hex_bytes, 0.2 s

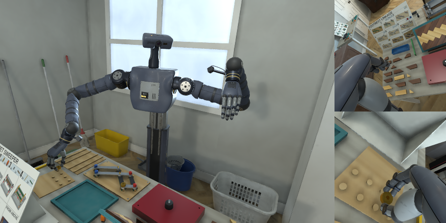R -566 656 945, -1 100 0, -58 0 -81, 20, tips 15 29 124, 24 64 126, 6 63 125, -10 42 57, -22 41 52. L 264 248 811, 0 100 0, 27 0 96, 96, tips 15 12 123, 21 -106 124, 4 -106 125, -13 -107 122, -28 -104 102. Base. Camera 718, 2 30 95, 100 -6 0

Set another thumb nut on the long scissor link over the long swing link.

9606FD7DC7F97FD64AF3B8008008008008008008008008008008008007FC80B7F4800800800800800800000800800800800800800800800800800800800800800800800800800
